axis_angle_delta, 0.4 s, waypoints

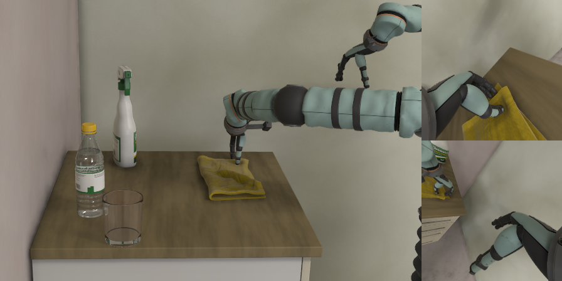R 503 11 246, 0 0 -100, 100 0 0, 81, tips 13 -10 103, 18 89 104, 3 90 105. L 673 262 18, 0 0 -100, -85 53 0, 26, tips 13 -19 104, 18 -59 105, 3 -58 105. Camera -690 1369 627, 76 -57 -30, -59 -81 3

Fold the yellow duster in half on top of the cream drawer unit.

right position: 0.0 0.0 0.0; rotation: 0.54 -0.77 -0.35 0.1
left position: -0.3 0.2 -0.1; rotation: -0.17 0.58 -0.79 0.1; gripper: 1.4; thumb: 0.0 -0.6 0.0; index: 0.0 0.7 0.0; middle: 0.0 0.8 0.0
